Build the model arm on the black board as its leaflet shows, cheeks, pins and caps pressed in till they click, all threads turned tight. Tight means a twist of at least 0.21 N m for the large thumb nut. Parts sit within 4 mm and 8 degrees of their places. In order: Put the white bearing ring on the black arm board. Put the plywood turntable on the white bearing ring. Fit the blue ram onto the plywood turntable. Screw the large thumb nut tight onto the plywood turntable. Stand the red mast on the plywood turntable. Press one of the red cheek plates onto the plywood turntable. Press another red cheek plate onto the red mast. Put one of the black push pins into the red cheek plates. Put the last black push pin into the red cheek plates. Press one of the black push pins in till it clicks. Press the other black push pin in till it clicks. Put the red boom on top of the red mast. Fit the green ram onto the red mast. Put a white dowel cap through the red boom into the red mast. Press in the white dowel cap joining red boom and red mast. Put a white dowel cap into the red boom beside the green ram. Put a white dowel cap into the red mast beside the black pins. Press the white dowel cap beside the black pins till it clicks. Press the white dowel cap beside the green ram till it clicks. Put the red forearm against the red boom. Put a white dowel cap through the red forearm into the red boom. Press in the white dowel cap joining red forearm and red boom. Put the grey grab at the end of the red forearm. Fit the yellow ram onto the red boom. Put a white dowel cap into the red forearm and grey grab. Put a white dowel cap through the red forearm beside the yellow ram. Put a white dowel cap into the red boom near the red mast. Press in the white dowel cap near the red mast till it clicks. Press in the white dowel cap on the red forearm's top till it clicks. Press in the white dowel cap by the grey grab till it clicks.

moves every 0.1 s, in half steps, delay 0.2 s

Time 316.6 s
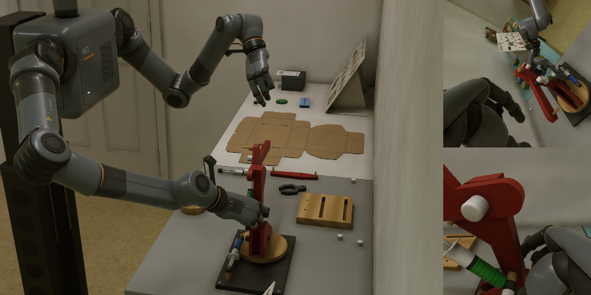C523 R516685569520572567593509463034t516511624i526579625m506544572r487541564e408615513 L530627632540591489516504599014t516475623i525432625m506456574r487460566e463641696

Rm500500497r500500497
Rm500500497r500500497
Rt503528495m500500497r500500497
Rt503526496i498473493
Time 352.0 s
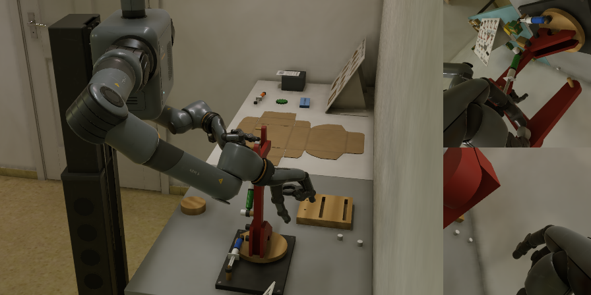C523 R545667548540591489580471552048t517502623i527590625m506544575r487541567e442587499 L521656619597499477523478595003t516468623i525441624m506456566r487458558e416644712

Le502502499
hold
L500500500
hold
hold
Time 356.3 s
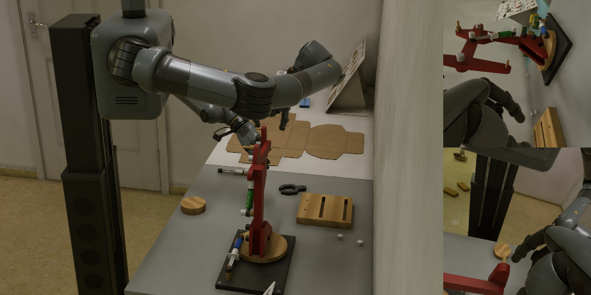C523 R530646622490596474413504549037t517510623i527582625m506544575r487541567e517598551 L533687654568571482499525597014t517475623i525432625m506456575r487460566e439629741

hold
R498502499500500500500
hold
hold
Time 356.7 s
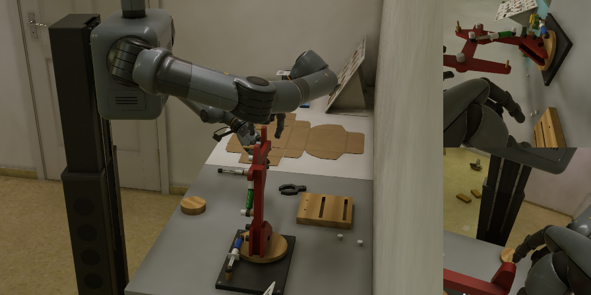C523 R529649622489596473411503545037t517510623i527582625m506544575r487541567e517600552 L533687654568571482499525597014t517475623i525432625m506456575r487460566e439629741

R501502498t500501500
R498518493t500505500i500495500
R495534490499500502500
R497532491i500495500
R498522493t500503500i500495500
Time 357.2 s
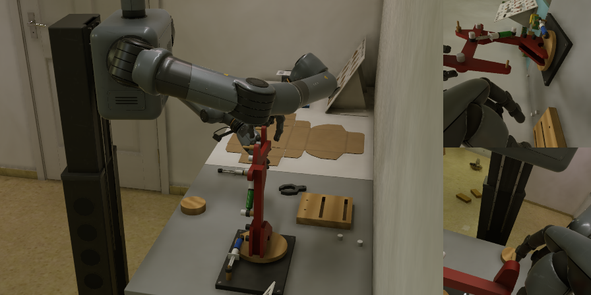C523 R528651621489596473411502545033t517513623i527580625m506544575r487541567e516600552 L533687654568571482499525597014t517475623i525432625m506456575r487460566e439629741

R499512496t500503500i500495500
Rt500503500i500494500
Rt500504500i500494500
Rt500504500i500494500
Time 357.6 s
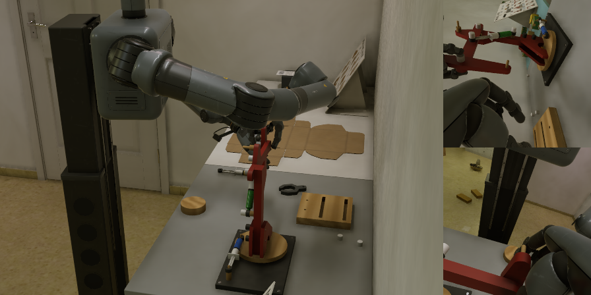C523 R528656619489596473411502545025t517517623i526573625m506544575r487541567e516603551 L533687654568571482499525597014t517475623i525432625m506456575r487460566e439629741

Rt499500500i500498500
Rt500507499i499492498m500500499r500500499
Rt501517497i498483495m500500497r500500497
Rt503527493i498475490
Rt503528493i498474490m500500497r500500497
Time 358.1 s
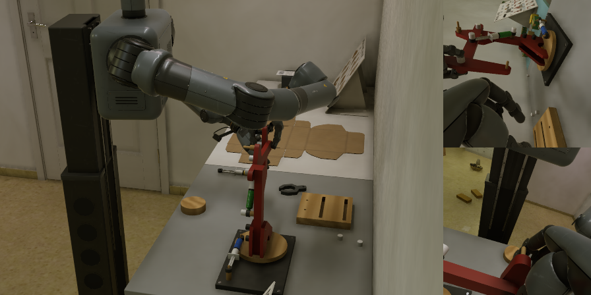C523 R528656619489596473411502545022t517518623i526570625m506544575r487541566e516603551 L533687654568571482499525597014t517475623i525432625m506456575r487460566e439629741

Rt504529492i498473490m500500497r500500497
Rm500500497r500500497
Rt504529492m500500497r500500497
Rm500500497r500500497
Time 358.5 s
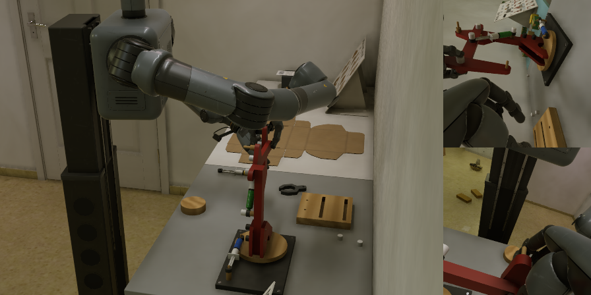C523 R528656619489596473411502545020t516520623i525568624m506544571r487541562e516603551 L533687654568571482499525597014t517475623i525432625m506456575r487460566e439629741

Rm500500497
R500500500500498500500t503523494i498478492
Rt501509499i499491498m500500501
Rt500499500i500501500r500500501
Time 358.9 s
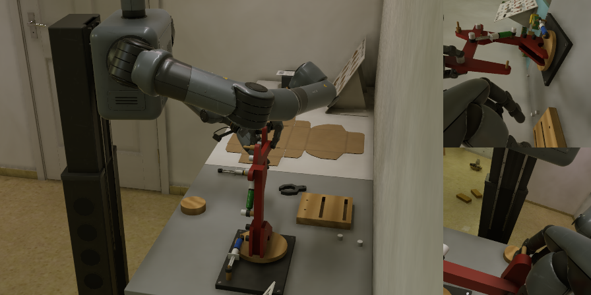C523 R528656619489596473411502545020t516520623i525568625m506544567r487541559e516603551 L533687653568571482499525597014t517475623i525432625m506456575r487460566e439629741

Rt500499500i500501500
Rt500498500i500501500
Rt500498500i500501500
Rt500496500i500505500m500500501r500500501
Rt500492500i501511500m500500504r500500504
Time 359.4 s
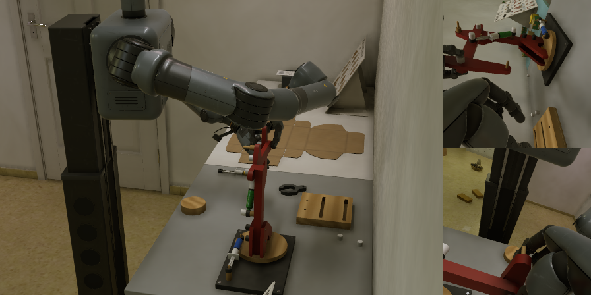C523 R528656619489596473410502544024t516517624i526571625m506544568r487541560e516603551 L533687654568571482499525597014t517475623i525432625m506456575r487460566e439629741

Rt501495500i501509500m500500505r500500505
Rr500500505
Ri500501500m500500503
hold
